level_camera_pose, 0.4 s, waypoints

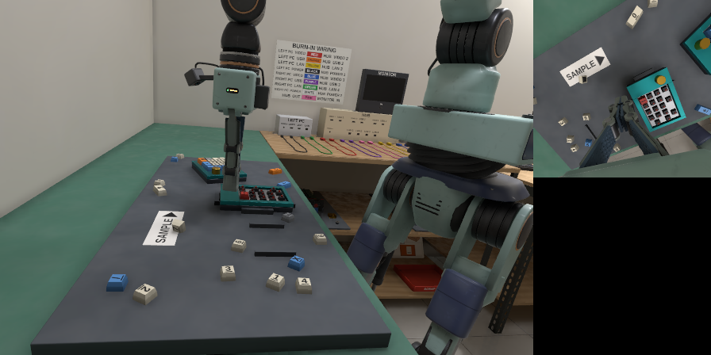R -46 166 513, -1 100 -1, 8 1 100, 0. Camera 253, 3 29 96, 100 -10 0
R488541378499600499508501600000

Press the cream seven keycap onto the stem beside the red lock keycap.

R485542375499600499508501600040
